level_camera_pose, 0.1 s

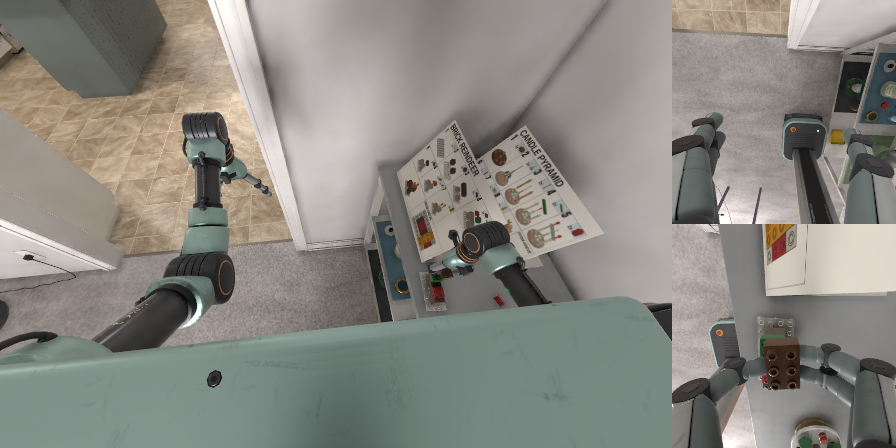R 338 726 242, 0 100 0, 99 0 14, 26, tips 0 -23 129, 12 20 130, -12 20 130. L -280 585 433, 0 100 0, 99 0 10, 126, tips 0 75 145, 12 -74 147, -12 -74 147. Base. Camera 817, 0 87 49, 100 0 0
R585681310500600500599500514026t500500500i500500500m500500500 L430646358500600500599500510126t500500500i500500500m500500500 B500500500

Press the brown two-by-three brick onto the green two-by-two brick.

R582684311500600500600500502011t500514493i500488495m500488495
